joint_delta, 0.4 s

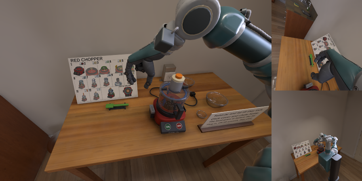R joints 106 55 -69 121 104 -79 22, 417 -71 335, 0 1 -100, 64 77 1, 36, tips 15 21 125, 24 72 125, 6 73 125, -10 40 66, -21 39 60. Torso joints 687. Base. Camera 136 -17 555, 74 -11 -67, -15 -99 0

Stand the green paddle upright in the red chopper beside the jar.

R498503501499501500496501t500500500i500500500m500499501r500500500l500500500 B459604501
